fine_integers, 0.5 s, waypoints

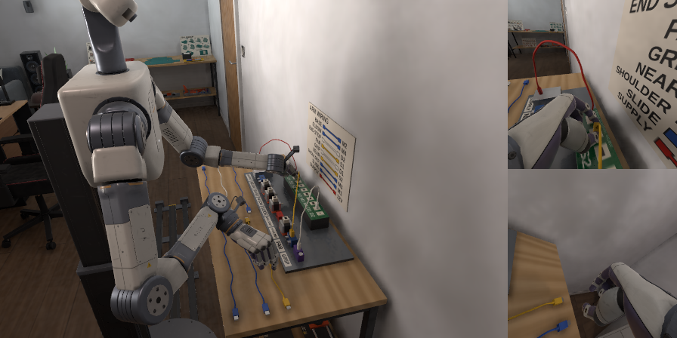R 381 -231 152, 20 -28 -94, 72 -61 33, 13, tips 15 27 124, 15 67 125, 7 43 74, -10 40 66, -22 39 59. L 663 323 93, 63 2 -78, 0 -100 -3, 2, tips 13 -34 124, 22 -58 125, 7 -45 63, -10 -43 55, -22 -42 50. Base. Camera 215 -915 850, 17 86 -48, 98 -22 -4
38087,-23134,15204,25438,11617,915,1297,1473,2703,12412,1550,6655,12505,655,4345,7381,-959,4021,6565,-2160,3874,5924,66316,32270,9283,-29386,125,-10360,228,1262,-3426,12374,2206,-5832,12501,675,-4475,6272,-1010,-4347,5542,-2208,-4197,5044,0,0,0

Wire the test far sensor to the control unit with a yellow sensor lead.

38109,-23092,15211,25436,11618,907,1227,1467,2696,12436,1524,6671,12492,574,4330,7331,-960,4024,6570,-2143,3900,5900,66390,32626,8972,-29133,133,-10972,0,2040,-4362,12148,1637,-4996,12188,670,-4453,6294,-1025,-4374,5526,-2172,-4196,5041,0,3,-1
